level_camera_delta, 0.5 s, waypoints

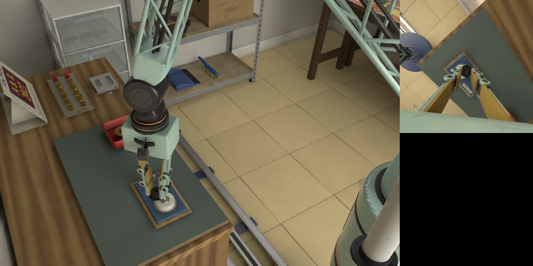R -122 804 672, -2 100 -1, -95 -2 30, 28. Camera 921, 0 67 75, 100 0 0

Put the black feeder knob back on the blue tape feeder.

R519513510501500498472
